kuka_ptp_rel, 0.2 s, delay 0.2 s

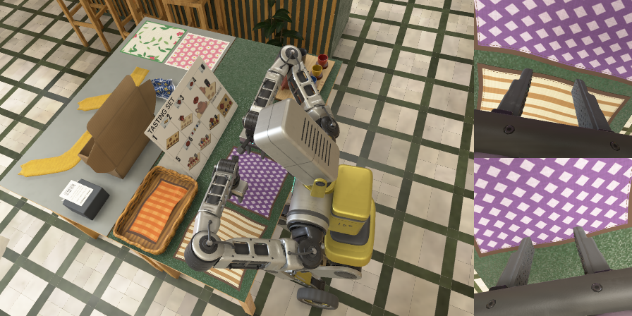R joints 123 52 -107 138 109 -82 2, 286 -167 71, 2 0 -100, 98 -18 2, 50. L joints 120 21 -105 118 113 -75 -11, 325 34 71, 2 0 -100, -98 18 -2, 50. Torso joints 236. Base. Camera 75 499 1186, 21 -48 -85, -96 -26 -10

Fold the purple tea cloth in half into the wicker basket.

R: PTP_REL {A1 -1.36, A2 2.41, A3 -1.52, A4 1.98, A5 -2.99, A6 0.48, A7 -0.16}
L: PTP_REL {A1 -1.29, A2 -2.00, A3 -0.70, A4 0.18, A5 -1.70, A6 1.54, A7 2.15}
